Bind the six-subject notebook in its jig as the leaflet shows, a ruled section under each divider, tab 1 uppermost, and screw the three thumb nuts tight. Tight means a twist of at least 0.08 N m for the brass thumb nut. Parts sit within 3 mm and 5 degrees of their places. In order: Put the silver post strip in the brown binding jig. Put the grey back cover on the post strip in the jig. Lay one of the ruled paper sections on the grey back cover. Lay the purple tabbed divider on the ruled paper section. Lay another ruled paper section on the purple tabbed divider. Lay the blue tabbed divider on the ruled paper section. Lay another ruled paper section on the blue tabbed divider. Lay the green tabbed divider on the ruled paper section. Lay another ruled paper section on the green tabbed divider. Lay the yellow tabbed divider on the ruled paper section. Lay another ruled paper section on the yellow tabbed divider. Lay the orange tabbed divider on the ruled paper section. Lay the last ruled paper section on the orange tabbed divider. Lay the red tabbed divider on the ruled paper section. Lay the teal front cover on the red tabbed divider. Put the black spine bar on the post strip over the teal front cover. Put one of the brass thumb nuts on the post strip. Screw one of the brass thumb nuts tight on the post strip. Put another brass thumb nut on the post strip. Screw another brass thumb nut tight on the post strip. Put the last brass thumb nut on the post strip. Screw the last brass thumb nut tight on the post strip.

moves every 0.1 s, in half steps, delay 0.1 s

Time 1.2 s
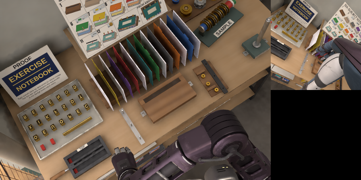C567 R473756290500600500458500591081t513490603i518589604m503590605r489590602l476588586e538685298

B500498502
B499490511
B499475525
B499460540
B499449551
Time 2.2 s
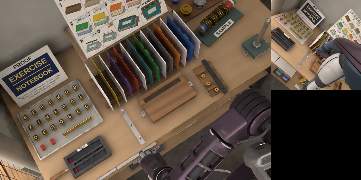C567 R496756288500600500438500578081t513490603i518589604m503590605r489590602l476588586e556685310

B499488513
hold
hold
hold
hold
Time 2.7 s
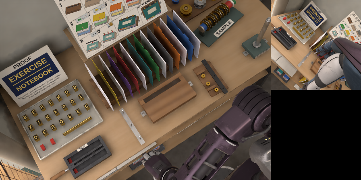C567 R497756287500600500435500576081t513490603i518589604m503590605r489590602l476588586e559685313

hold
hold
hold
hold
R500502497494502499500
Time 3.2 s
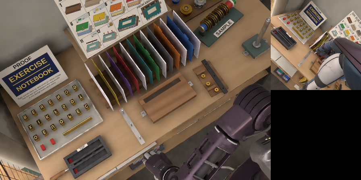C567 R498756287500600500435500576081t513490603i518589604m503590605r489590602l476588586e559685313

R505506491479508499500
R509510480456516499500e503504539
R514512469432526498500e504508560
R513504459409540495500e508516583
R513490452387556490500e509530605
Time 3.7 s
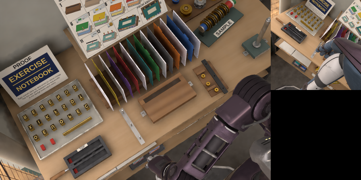C567 R500757282499595469444525579081t513490603i518589604m503590605r489590602l476588586e560686319

R507468454368572482500e514542624
R494442467351588473500e521558636
R476418496338604460500e529578646
R455406543327618446500e540598650
R438414603320628431500e552616645
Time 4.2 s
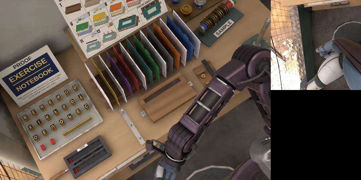C567 R497744273462519410498598521081t513490603i518589604m503590605r489590602l476588586e563696347

R430446663316632416500e564630633
R434498713314632407500
R454560748314632400500
R491626755322630398500
R534682736332626401500
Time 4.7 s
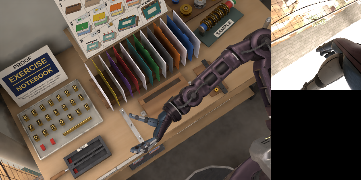C567 R482737313401490493504531405081t513490603i518589604m503590605r489590602l476588586e579725376

R578716698347622404500
R616728653364618409500
R643720606382610415500e601584502
R651692561403598423500e586572493
R646658530422582431500e578554489
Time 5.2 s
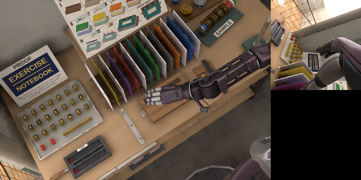C567 R506791360458586528410466472081t513490603i518589604m503590605r489590602l476588586e603751383

R626618507442564444500e561538487
R597582497459548458500
R559546494476530473500
R526518497
R506504498
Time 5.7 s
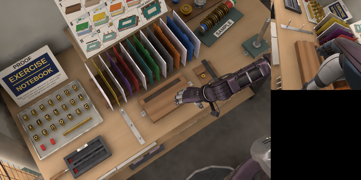C567 R531814361499600500402499520081t513490603i518589604m503590605r489590602l476588586e616760380

R499500498
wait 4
R498498497
hold
hold
R499500496
hold
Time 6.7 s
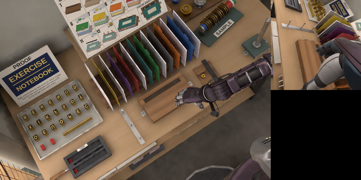C567 R531814361500600500402500521081t513490603i518589604m503590605r489590602l476588586e616760380

hold
Rm500499500
Ri498500500m500487500r500493501l500499501
Ri497500500m500460488r500468497l501483506
Ri496500500m501453471r501447476l505456499
Ri497500500m502464460r502454458l506447476
Rm502484469r501476461l504464460
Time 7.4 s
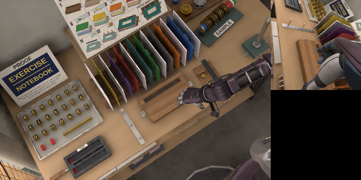C567 R531814360500600500402500521073t513490603i515589604m503562600r489569602l477578590e616760380

Ri499500500r500496477
Rm500499495r500500494l500501485
Rr501500498l501500497
R482504496500494500500t500508501i500492500r501500497l501500498
R453510492500486500500t500512497i500488497
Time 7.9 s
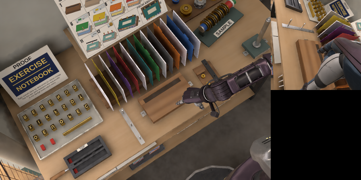C567 R531814360500600500402500521061t513489603i513589604m505536563r491534559l482533552e616760380

R420518487500476500500t500512494i500488492
R395524484500468500500t500512488i500488487
R383528481500462500500t500511489i500490490
R377528480500460500500t501512493i501490495
R379528479500460500500t500502499i500499500l500500499e378502487
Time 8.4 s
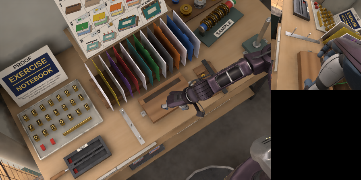C567 R516818358500600500400500504034t513506596i513570594m505537563r492534556l482532551e598762382

R380526481501462502500t501511497i502489497m500500498r500500498l500500498e377504477
R377526480501462502500t500503499i500496499m500500499r500500499l500501500e380506468
R377526480501462502500t500510496i501490496m500500498r500500498l500501499
R381530482501462502500t500498500i500501501m500500501r500500501l500500501
R389536483501466502500i499504501
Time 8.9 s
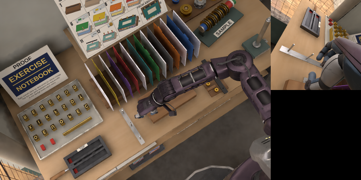C567 R485825354501600500405501470016t514519590i514559590m505537561r492534554l482533549e569764376

R416544485500474503500
R453552489500484503500
R483544495
R499528498
hold
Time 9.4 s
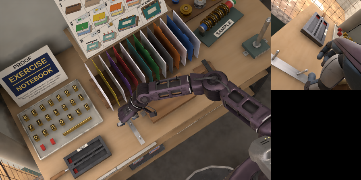C567 R468835351500600499412500453021t514516590i514562591m505537562r492534555l482533550e552775363

hold
R499500498
hold
hold
R500508497t500505500i500495500
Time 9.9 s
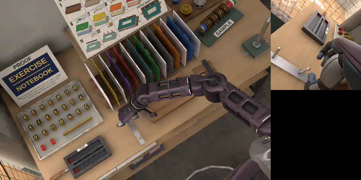C567 R468837351500600500412500453021t514516590i514563591m505537562r492534555l482533550e551776363

R502516496
R502522496
R502522496i500495500
R500522497t500501500
R500522497502500499500t501502500i501495500
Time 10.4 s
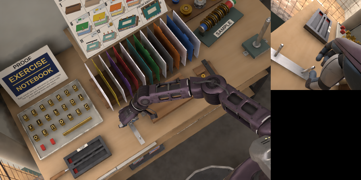C567 R468841351500600500412500453013t514521591i514556591m505537562r492534555l482533550e551778362

R500514497t501503500i501495500
Rt501504500i501495500
Ri500495500
Rt500503500i500495500
Rt500503500i500495500
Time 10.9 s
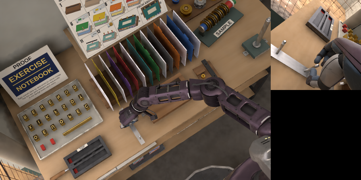C567 R468843351500600500412500453005t515525591i515549592m505537562r492534555l482533550e551780360

Rt500503500i501495500
Rt500499500i501495500
Rt500500499i500499499
Rt500505498i500496498m500500498r500500498l500500498
Rt501508497i501495497m500500497l501500498
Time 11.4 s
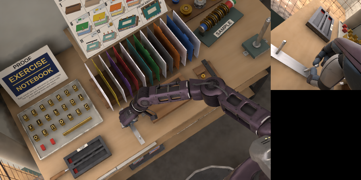C567 R468843351500600500412500453001t515527591i516544592m505536562r492534555l482533550e551780360

Rr500500497
Ri501495497m500500497l501500498
Rt500506498r500500498
R500488497m500500497r500500498l500500498
R500468497r500500498l500500498
R502448499
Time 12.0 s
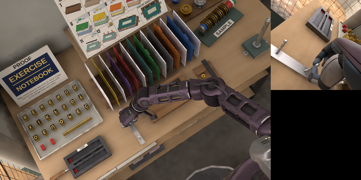C567 R468843351501600500412500453000t515530590i516543591m505537557r492533552l483533547e551780360

R502440499i501494497m500500498r500500498l500500498e507458522
R502448499
R500470497
R500490497500500500500m500501498r500501499l500501499
hold
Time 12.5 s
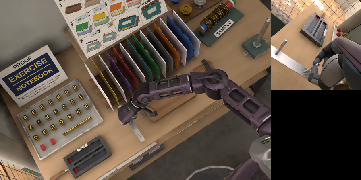C567 R469833351500600500412500453000t514530590i516543592m505537555r492533549l482533544e552772364

hold
R512498506501514502500r499501499l500501499
R524498511501526504500
R538498519502538506500
R541498519501540504500
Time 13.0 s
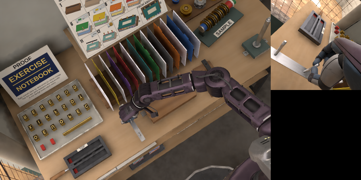C567 R470832352499600501408500460000t514530590i516543592m505538553r492535548l482534543e555771367

R539496523501542504500t501506497r500501499l500501500
R534498524499542506500
R532498528501542507500
R532500528499542506500e541512516
R534498529501542504500e541516513
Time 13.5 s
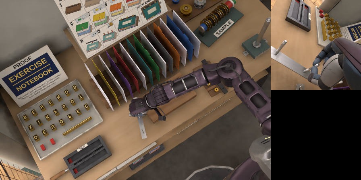C567 R479832358495600502400495492000t514530590i516543592m505538553r491536547l482535543e566768374

R534498529502544506500e539520510
R532498531502544506500
R532498531502544506500
R531498529502542506500
R531498529502542506500
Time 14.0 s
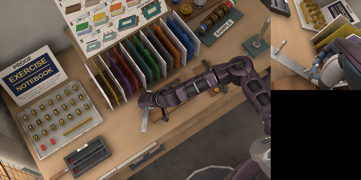C567 R487832366492600505404491526000t514530590i516543592m505538553r491536547l482535543e575773376

R532496531502542506500
R531498529502542506500
R532498528502542506500
R532498528501542504500e514512499
R532498528501542504500e512510498
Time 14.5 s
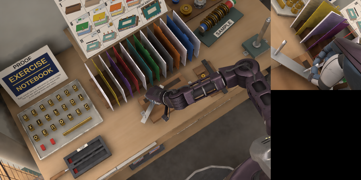C567 R493832373490599509417486554000t514530590i516543592m505538553r491536547l482535543e581778376

R532498531502544506500e509510498
R531500529502544506500e508514497
R531500529502542506500e508512497
R530500528502534503500
R530500528501524502500
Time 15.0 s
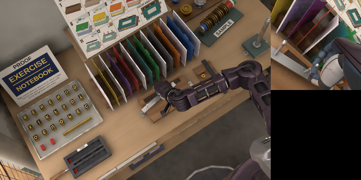C567 R501832381489598514444482581000t514530590i516543592m505538553r491536547l482535543e584781376

R527500524500514500500
R522500521t502505497
R513500510
R505500503
hold
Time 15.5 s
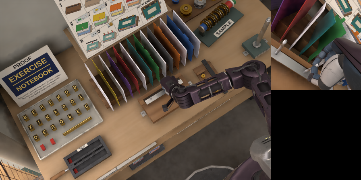C567 R507832387490598516454481587000t515530590i516543592m505538553r491536547l482535543e588781376

hold
R495500507503496500500
R490504513504494502500
R488508520504492502500
R487508518503492500500
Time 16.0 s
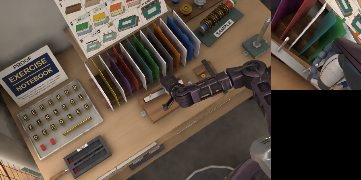C567 R506833389489598517452480585000t515529590i516542592m505538553r491536547l482535543e588781376

R490510513501492502500
R494510505
R499508498500498500500
R501502494
R503500490
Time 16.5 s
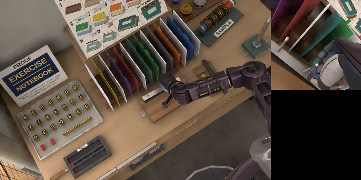C567 R504835392488598517448479583000t516529590i516542592m505538553r491536547l482535543e588782376

R503500490
R501500489
R501500489
R498500491497500500500
R499500498495500497500
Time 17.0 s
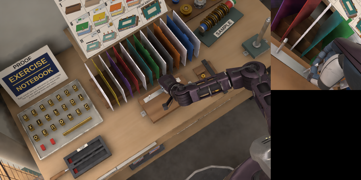C567 R505836390488598517448479583000t516529590i516542592m505538553r491536547l482535543e588783376

R498500504489500493500
R498500507488500492500e489484506
R498500504
hold
hold
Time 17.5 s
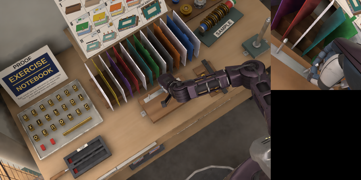C567 R505836391492599510447487584000t516529590i516542591m505538553r491536547l482535543e586781376

Rt500504499i501496497
R499500498t500501500i500498499
Rt500499500i500501500
Rt500497500i499503501
Rt500494501i499505500
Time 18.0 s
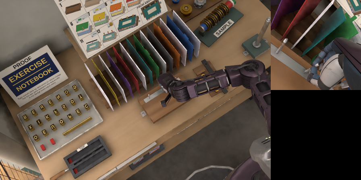C567 R504836391492599510448487584000t515529590i516543592m505538553r491536547l482535543e586781376

Rt500493500i499511499m500500502r500500503l501498502
Rt499498500i499509500m500499506r500499503l500499502
R500498497t499502500i499505500m500500505r500498506l500499504
Rm500500505r500500503l500499502
Rt500502500i500499500m500500504r500500503l501498503
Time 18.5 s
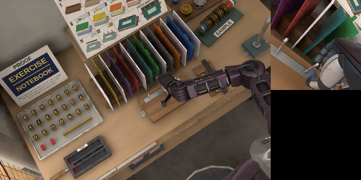C567 R504837391492599510447487584009t515523591i515554592m505537557r492535550l482534545e586781376

Rm500500502r500500502l501499503
R500496497m500500502
R500490497r500500502
R499476498l500500501
R500462497m500500501r500500501
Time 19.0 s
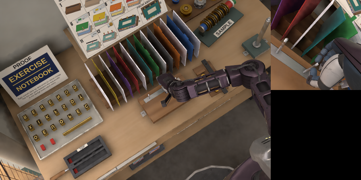C567 R505836391492599510447487584007t515526591i515553592m505537561r492534554l482533549e587780377

R505448491
R511440481e510468513
R514442476e508460514
R511454476e506458513
R509474483499500498500e502470509
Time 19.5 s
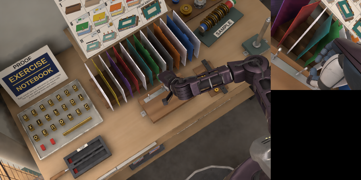C567 R506825388492599510447487584006t515526591i515553592m505537562r492534555l482532550e588775379

R504488492
hold
hold
hold
Rt500497504i500504505m500500504
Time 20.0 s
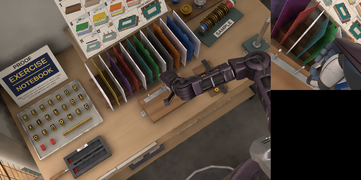C567 R507821387493599510447488584006t515526591i515553592m505537562r492534555l482532550e589771380

Rt500488511i498514512m499501517
Rt500477514i502527513m498519535
Rt499470509i504529507m500546538
Rt499475502i505518501m500546525
Rt498486498i504509498m502535508
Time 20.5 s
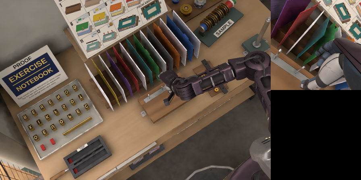C567 R507821387493599510447488584062t514499605i517584606m504565603r492534555l482532550e588771380

Rt499494498m501516500
hold
hold
R499480506506490498500t500513501i501489501m500492499e508476507
R500458516512478496500t500517501i500484501m500489499e514452512
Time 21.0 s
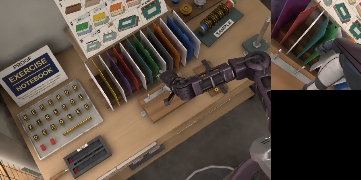C567 R507821387493599510447488584081t513490603i519588604m505589606r492534555l482532550e588771380

R501440524515468493500t500516501i500485501m500489500e523444513
R503436526517464492500t500514500i500487500m500487500e529448510
R503440526518462494500t500514500i500488500m500488500
R501450527518462494500t500515500i500488500m500488500
R502466529518462494500t500512500i500488500m500488500
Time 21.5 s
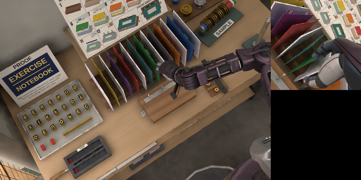C567 R508810392494598520429482568044t513512604i520567605m505571605r492534555l482532550e593760382

R502478529519462492500t500509500i500489500m500488500
R502486529519460492500t500502500i500495500m500488500
R501490527519462492500t500503500i500496500m500495500
R502492529517462492500t499500500i500499500m500498500
R502492529518462494500t500508498i499494499m500497499r500500499
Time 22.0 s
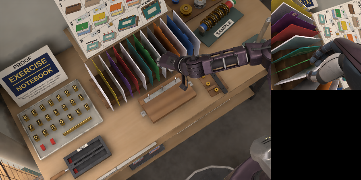C567 R508804401491594533409479536017t513525605i520553605m505554605r492534555l482532550e599756383

R502490529518462494500t500502500i500499500m500498500r500499500
R504490528518462494500t501508498i500496499m500496499r500500499l500500499
R502490529519462492500t500498501i501502501m500500501r500500501l500501500
R502492529518460491500i500502500
R502494529518460491500l500500501
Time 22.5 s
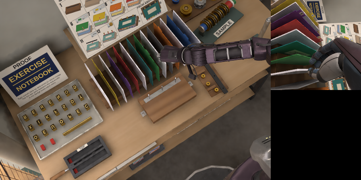C567 R509802407486590541402481507007t513530603i520550605m505551605r492534555l482533549e602751383

R502494529518460494500i500501500
R504496528518462494500
R504496530519462492500
R504496530519462492500
R504498530519462492500
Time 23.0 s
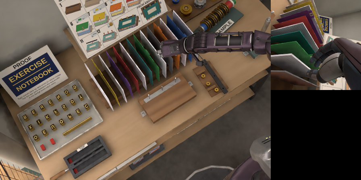C567 R509801416476584549405490471013t513527605i520552605m505552606r492534556l482533550e601745383

R504506528518462494500
R504518525518464494500
R502536516512474496500
R501552507
R500558500503496500500
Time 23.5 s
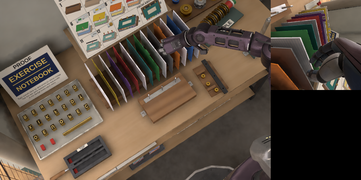C567 R510806422467579551415499447013t513527605i520552605m505552606r492534556l482533550e600755383

R500554497503498500500
R500534497
hold
hold
hold
